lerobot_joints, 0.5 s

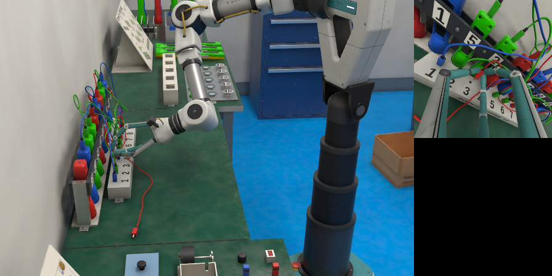R joints 74 41 -129 105 -2 -87 -146, 646 -289 92, 79 -43 -43, -39 -90 18, 6, tips 0 -14 199, 5 4 198, -6 4 198. Torso joints 447. Base. Camera 1041 1111 863, -41 -79 -45, -89 46 0
{"j1.pos": 73.6, "j2.pos": 41.1, "j3.pos": -129.4, "j4.pos": 104.7, "j5.pos": -1.5, "j6.pos": -86.8, "j7.pos": -145.8, "grip.pos": 3, "thumb_x.pos": 0.0, "thumb_y.pos": -14.0, "thumb_z.pos": 198.5, "index_x.pos": 5.4, "index_y.pos": 4.2, "index_z.pos": 197.5, "middle_x.pos": -6.0, "middle_y.pos": 4.3, "middle_z.pos": 197.6, "t1.pos": 446.7, "forward.pos": 0.0, "left.pos": 0.0, "turn_left.pos": 0.0}

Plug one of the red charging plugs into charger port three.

{"j1.pos": 71.3, "j2.pos": 39.8, "j3.pos": -129.3, "j4.pos": 101.3, "j5.pos": -2.6, "j6.pos": -85.7, "j7.pos": -143.4, "grip.pos": 4, "thumb_x.pos": 0.0, "thumb_y.pos": 6.3, "thumb_z.pos": 191.3, "index_x.pos": -3.4, "index_y.pos": -11.6, "index_z.pos": 191.5, "middle_x.pos": -0.4, "middle_y.pos": -9.6, "middle_z.pos": 193.3, "t1.pos": 446.8, "forward.pos": 0.0, "left.pos": 0.1, "turn_left.pos": 0.0}
